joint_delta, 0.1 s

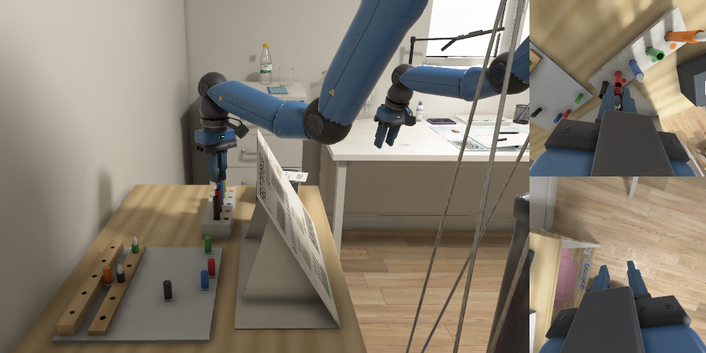R joints -28 40 47 -4 -69 3, 657 80 952, 30 10 -95, 43 -90 5, 34. L joints 51 19 83 0 -102 -10, 375 578 942, -1 -1 -100, 65 -76 0, 15. Torso joints 804. Base. Camera -696 461 1345, 94 0 -35, 0 -100 1

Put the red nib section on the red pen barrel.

L499495503502508503485
